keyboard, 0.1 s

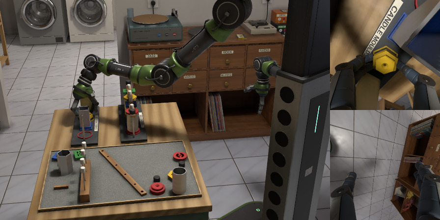R 463 958 2071, -20 86 47, -34 -51 79, 126, tips 0 -75 146, 12 74 147, -12 74 147. L -367 852 1716, 2 100 2, -80 3 -60, 47, tips 0 32 145, 12 -31 147, -12 -31 147. Base. Camera 1717, -1 44 90, 100 1 0

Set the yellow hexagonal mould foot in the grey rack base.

L> f2 x15
